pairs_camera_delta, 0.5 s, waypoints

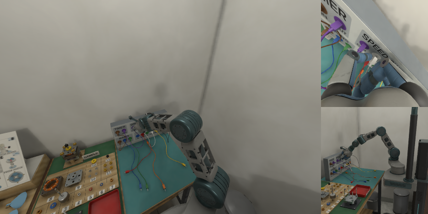R -162 160 862, -30 29 91, 90 -22 37, 21, tips 0 -22 158, -23 0 94, 0 18 158, 17 0 122. Base. Camera 762, 0 -86 -51

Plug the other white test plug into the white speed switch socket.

position x=+5 y=+14 z=-13 rotation rx=+0.5 ry=+0.0 rz=+0.0 grip=-1 thumb thumb_x=+0 thumb_y=-1 thumb_z=+0 index index_x=-1 index_y=+0 index_z=+5 middle middle_x=+0 middle_y=+0 middle_z=+0 ring ring_x=+7 ring_y=+0 ring_z=-14 | base forward=+0 left=+0 turn_left=+0.0
